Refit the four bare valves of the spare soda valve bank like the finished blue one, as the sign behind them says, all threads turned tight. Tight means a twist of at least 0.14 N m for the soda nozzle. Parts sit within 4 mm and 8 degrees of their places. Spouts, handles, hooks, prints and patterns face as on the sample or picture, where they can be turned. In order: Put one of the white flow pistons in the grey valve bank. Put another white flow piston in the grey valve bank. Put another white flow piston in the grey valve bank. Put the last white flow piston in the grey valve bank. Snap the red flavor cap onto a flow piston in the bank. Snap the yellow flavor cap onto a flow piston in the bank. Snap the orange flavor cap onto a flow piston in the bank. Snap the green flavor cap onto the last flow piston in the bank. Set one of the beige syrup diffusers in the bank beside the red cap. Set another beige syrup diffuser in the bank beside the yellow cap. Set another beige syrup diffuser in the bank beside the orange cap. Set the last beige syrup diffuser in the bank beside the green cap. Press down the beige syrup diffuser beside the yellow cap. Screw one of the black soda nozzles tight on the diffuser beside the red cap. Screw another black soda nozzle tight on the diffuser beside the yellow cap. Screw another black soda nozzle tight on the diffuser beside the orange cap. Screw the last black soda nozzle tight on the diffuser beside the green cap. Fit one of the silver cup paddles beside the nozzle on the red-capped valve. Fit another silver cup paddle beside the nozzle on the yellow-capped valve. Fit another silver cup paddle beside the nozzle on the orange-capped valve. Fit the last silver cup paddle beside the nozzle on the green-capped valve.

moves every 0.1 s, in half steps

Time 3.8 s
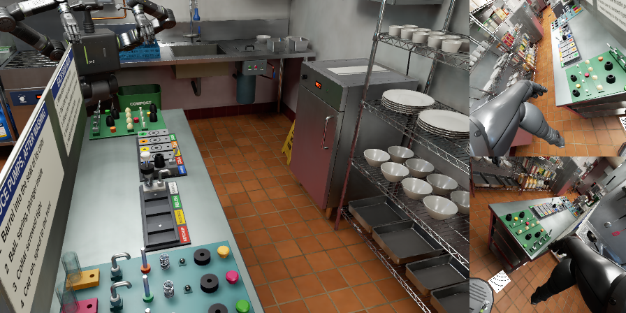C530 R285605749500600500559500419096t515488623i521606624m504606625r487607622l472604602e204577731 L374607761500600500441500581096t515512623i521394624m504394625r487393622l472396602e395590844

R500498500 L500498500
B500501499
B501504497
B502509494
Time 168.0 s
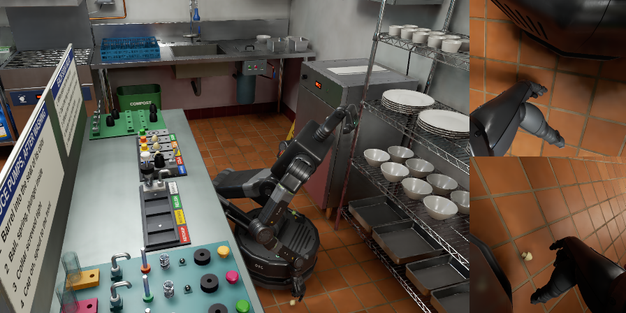C530 R587893571465591522562540433071t516488623i516606624m506544575r490540566l479539560e536780565 L557891753434568533440426531096t515512623i521394624m504394625r487393622l472396602e591765743

R505514498e488524512 L503516497e495516498
R505504498e493510516 L506508496
Re499504513
hold
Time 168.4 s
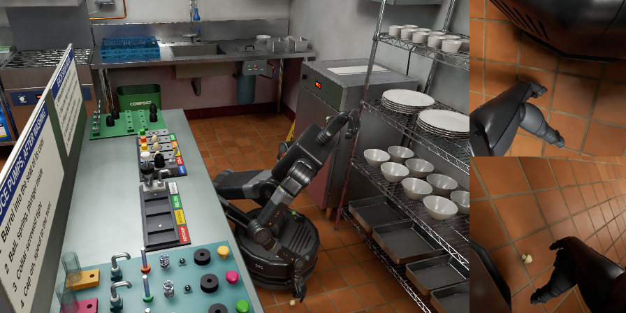C530 R588894571466591522562539432071t516488623i516606624m506544575r490540566l479539560e534783567 L558893753435568533439427531096t515512623i521394624m504394625r487393622l472396602e591767743

L497500501500500500500
hold
hold
hold
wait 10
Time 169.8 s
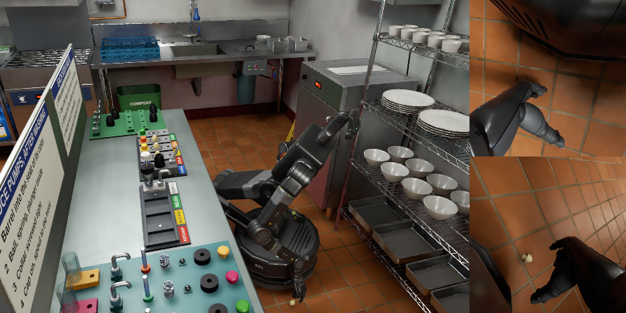C530 R587894571466591522562540432071t516488623i516606624m506544575r490540566l479539560e534784567 L557893753435568533439427531096t515512623i521394624m504394625r487393622l472396602e590767742

hold
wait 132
R502516501503500488500t499509502i499491502
R501534503508502477500t499514502i499486502
R499542506512504475500t500516501i500484501
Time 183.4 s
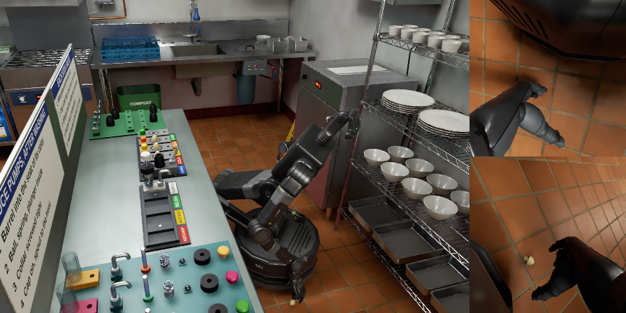C530 R588898571473593525565537433059t515496624i515597625m506544575r490540566l479539560e534784569 L557893753435568533439427531096t515512623i521394624m504394625r487393622l472396602e590767742

R501540507512504475500t500512500i500488500
R502542505510504474500t500510500i500489500
R501542507510502474500t500512500i500488500
R501542507510502474500t500505500i500497500
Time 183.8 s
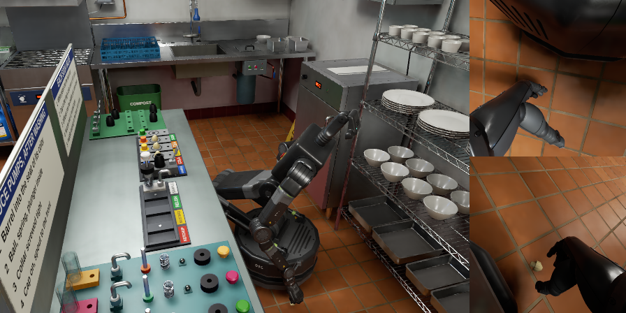C530 R589907573491594533570529434035t515511625i515580626m506544575r490540566l479539560e537787575 L557893753435568533439427531096t515512623i521394624m504394625r487393622l472396602e590767742

R502538505509504476500t501514499i501488499m500500497r500500498l500500498
R502522505507502484500t500501500i500497500m501500500r500499500l501500500
R501506503t500502500m500500501r500500501
Rl500500501
